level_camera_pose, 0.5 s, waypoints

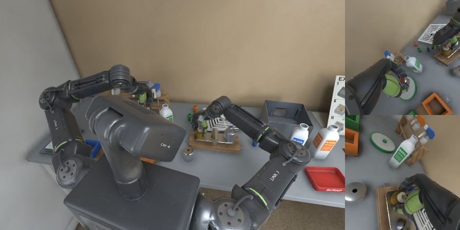R 101 632 679, 1 100 -1, -63 1 78, 42, tips 17 13 125, 24 69 125, 6 70 125, -10 41 56, -22 41 51. L -140 463 657, 0 100 -1, -36 0 -93, 18, tips 16 -28 124, 23 -61 125, 6 -61 125, -10 -43 56, -22 -41 51. Base. Camera 716, -3 61 79, 100 5 0
R525658420501600499437501578042t500500500i500500500m500500500r500500500l500500500 L465616414500600499464500407018t500500500i500500500m500500500r500500500l500500500 B500500500

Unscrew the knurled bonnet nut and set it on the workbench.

R519658430501600500437501578055t498500499i500513500m500512500r500498508l501499505 L465616415500600499464500407003t501482495i499511496m500508496
